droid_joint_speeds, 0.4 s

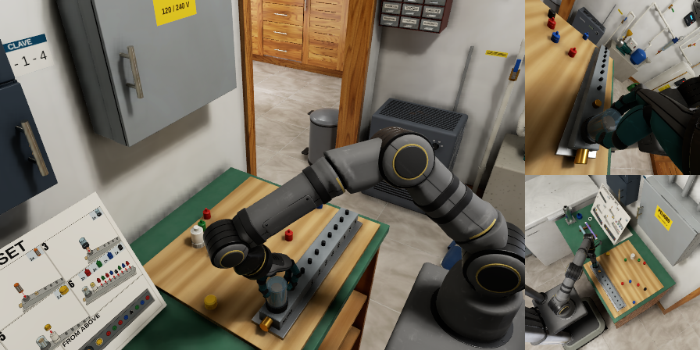R joints -13 40 33 84 -32 99 168, 401 177 929, 0 0 -100, -43 -90 0, 35, tips 13 15 105, 17 63 105, 3 62 105. Torso joints 531. Base. Camera 113 639 1579, 47 -68 -57, -83 -55 -2

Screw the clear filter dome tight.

[-1.05, 0.02, -1.92, -0.25, 1.50, 0.02, 0.15, 0.75, 0.000, 0.000, 0.000, 0.000, 0.000, 0.000, 0.000, 0.000, 0.000, 0.000, 0.000, 0.000, 0.000]
